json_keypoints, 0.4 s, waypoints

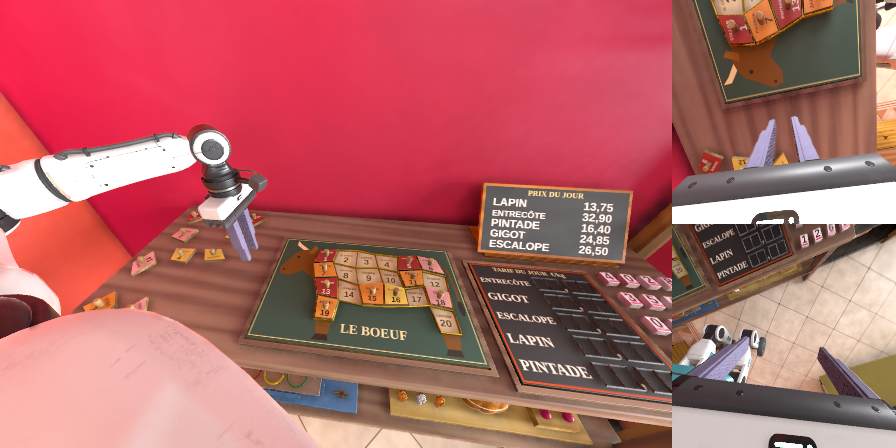R 335 -382 269, 0 0 -100, 0 -100 0, 128. L 338 461 72, 1 -4 -100, -90 -45 1, 28. Base. Head 36 38. Camera 140 51 467, 64 46 -62, 59 -81 0
{"right": {"points": [335.1, -382.4, 388.9, 335.3, -308.3, 269.0, 335.0, -456.3, 268.8]}, "left": {"points": [336.5, 465.8, 191.9, 316.3, 450.1, 72.2, 359.5, 471.6, 71.8]}, "base": [0.0, 0.0, 0.000], "head": [0.628, 0.663]}

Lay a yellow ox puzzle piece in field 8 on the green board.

{"right": {"points": [335.1, -382.2, 389.0, 335.2, -308.2, 269.0, 335.0, -456.2, 269.0]}, "left": {"points": [301.2, 588.2, 170.6, 280.1, 577.1, 50.6, 323.4, 598.6, 50.7]}, "head": [0.626, 0.663]}
